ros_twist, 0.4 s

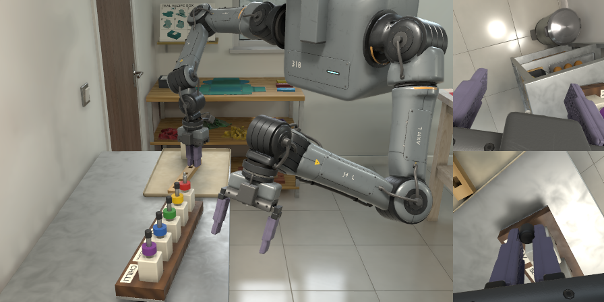R 227 -406 1026, 0 0 -100, -46 89 0, 16. L 490 220 1142, 33 1 -94, 50 -85 17, 94. Camera 967 874 1640, -52 -77 -36, -82 57 -1

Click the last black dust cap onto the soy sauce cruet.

right_twist: {linear: {x: 0.144, y: 0.107, z: 0.060}, angular: {x: 0.00, y: 0.00, z: 0.55}}
right_gripper: {position: 0.000}
left_twist: {linear: {x: 0.000, y: 0.000, z: 0.000}, angular: {x: 0.00, y: 0.00, z: 0.00}}
left_gripper: {position: 0.094}
